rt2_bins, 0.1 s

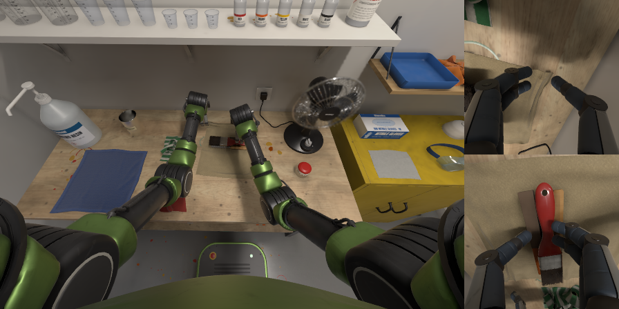R 651 -37 965, 1 0 -100, -100 7 -1, 28, tips 0 -23 145, 12 22 147, -12 22 147. L 773 150 960, 13 0 -99, 98 12 13, 28, tips 0 23 146, 12 -22 147, -12 -22 146. Base. Head 0 58. Camera 104 1 1677, 53 0 -85, 0 -100 0

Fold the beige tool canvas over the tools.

0 133 123 129 128 128 128 197 128 128 128 128 128 128 128 128 128 128 127 128 128 129 128 198 128 128 128 128 128 128 128 128 128 128 128 128 128 128
